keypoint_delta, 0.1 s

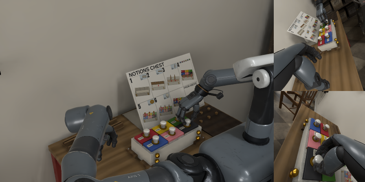R 229 819 1152, 1 100 0, -96 1 -28, 21, tips 16 29 123, 25 66 124, 6 66 125, -13 41 60. L -112 727 845, 0 100 1, -43 0 -90, 66, tips 17 -6 124, 27 -88 125, 6 -88 125, -13 -40 67. Base. Camera 936, 0 50 87, 100 0 0

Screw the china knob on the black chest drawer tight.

R500500500487500488513500513t501508498i500496499m500496499r500501498 L500500500498500496502500504t500500500i501499500r500500500 B500500500
